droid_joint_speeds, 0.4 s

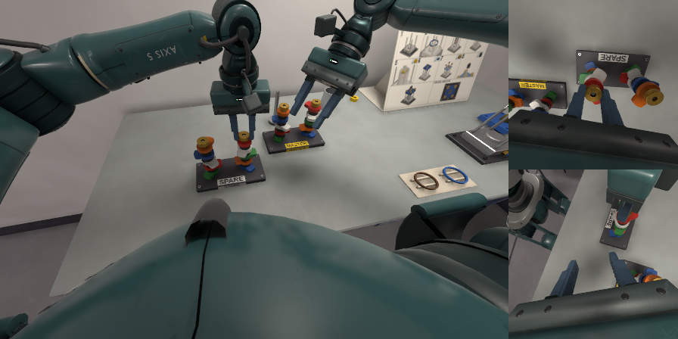R joints 120 57 -115 102 141 -82 98, 394 -192 193, -29 50 -82, 87 50 0, 54. L joints 95 6 -83 88 -86 97 -106, 418 -52 146, 0 -1 -100, 15 99 -1, 26. Torso joints 358. Base. Head -11 53. Camera 102 -15 427, 58 -12 -80, -20 -98 0

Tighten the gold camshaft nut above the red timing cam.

[0.00, 0.00, 0.00, 0.00, 0.00, 0.00, 0.00, 0.51, 0.00, 0.00, 0.00, -0.01, 0.00, 0.00, -0.01, 0.59, 0.000, 0.000, 0.000, 0.000, 0.00, 0.00]
